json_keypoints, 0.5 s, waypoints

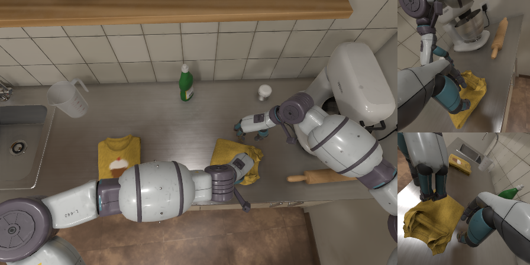R 815 12 107, -1 -9 -100, 7 99 -9, 34, tips 21 31 153, 30 86 154, 6 85 154. L 655 53 114, 0 -1 -100, -86 51 0, 34, tips 21 -31 153, 30 -85 154, 6 -85 154. Camera 440 171 941, 40 6 -91, 14 -99 0
{"right": {"points": [816.5, 22.5, 226.9, 813.6, -15.4, 109.8, 817.2, 38.6, 104.9], "thumb": [21.3, 30.5, 152.7], "index": [29.8, 85.6, 154.3], "middle": [6.0, 84.9, 154.2]}, "left": {"points": [654.8, 54.2, 234.3, 631.7, 66.7, 114.2, 677.7, 39.2, 114.4], "thumb": [21.1, -31.2, 153.0], "index": [29.8, -85.2, 154.1], "middle": [5.6, -85.3, 154.2]}}

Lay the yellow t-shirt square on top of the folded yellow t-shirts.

{"right": {"points": [822.3, 71.5, 223.3, 821.3, 30.1, 107.4, 822.5, 84.3, 100.9], "thumb": [21.5, 30.2, 152.7], "index": [29.7, 85.7, 154.3], "middle": [6.0, 85.0, 154.2]}, "left": {"points": [658.9, 98.6, 231.6, 627.4, 96.4, 112.7, 681.5, 98.4, 110.7], "thumb": [21.0, -31.2, 152.7], "index": [29.6, -84.6, 154.1], "middle": [5.6, -85.8, 154.2]}}
